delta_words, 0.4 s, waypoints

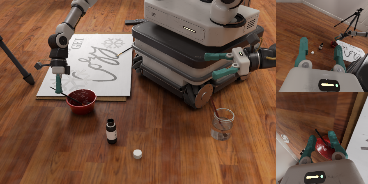R -323 714 1003, 0 82 -57, -17 56 81, 32. L 204 445 737, -99 13 -7, -8 -8 99, 72. Camera 798, -1 59 81, 100 1 0

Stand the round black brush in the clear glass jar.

R right 0 tipaway 0 close 32 L right 0 tipaway 0
